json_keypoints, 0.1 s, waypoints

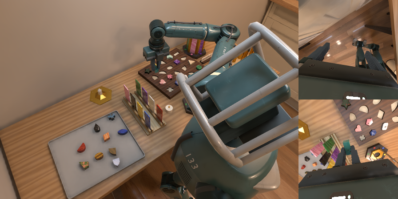R 254 -484 187, 1 0 -100, -87 -50 -1, 17. L 311 362 233, 0 0 -100, 0 -100 0, 110. Base. Camera 208 295 922, 6 -62 -78, -99 -10 0
{"right": {"points": [252.9, -484.2, 306.8, 269.7, -474.6, 187.0, 237.8, -492.9, 186.7]}, "left": {"points": [311.1, 361.7, 352.6, 311.2, 296.6, 232.6, 311.1, 426.6, 232.6]}, "base": [0.0, 0.0, 0.000]}

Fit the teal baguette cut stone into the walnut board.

{"right": {"points": [227.5, -566.9, 301.8, 238.3, -564.4, 181.9, 218.8, -568.9, 181.7]}, "left": {"points": [311.5, 361.7, 352.5, 311.6, 296.7, 232.5, 311.5, 426.7, 232.5]}, "base": [-0.1, 0.1, 0.000]}
